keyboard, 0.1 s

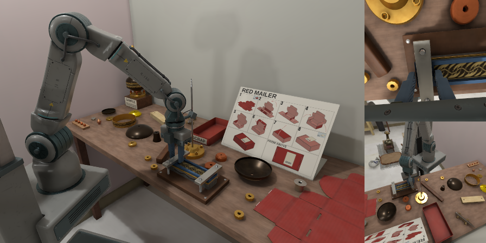R -35 461 723, -1 100 0, 74 0 -67, 34. Base. Camera 528, -1 40 92, 100 3 0

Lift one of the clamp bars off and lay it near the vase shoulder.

> a1 x33
